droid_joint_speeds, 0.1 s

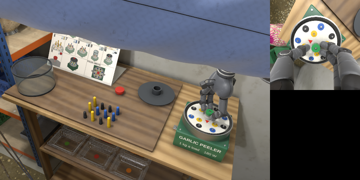R joints 80 54 -99 84 -72 -5 62, 797 -483 158, 1 0 -100, 53 85 0, 31, tips 0 -27 177, 15 26 178, -15 26 178. Torso joints 913. Camera 114 -702 752, 57 53 -63, 72 -69 7

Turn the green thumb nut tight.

[0.09, 0.01, -0.14, 0.02, 0.11, 0.07, -1.81, 0.80, 0.000, 0.000, 0.000, 0.000, 0.000, 0.000, 0.000, 0.000, 0.000, 0.000]
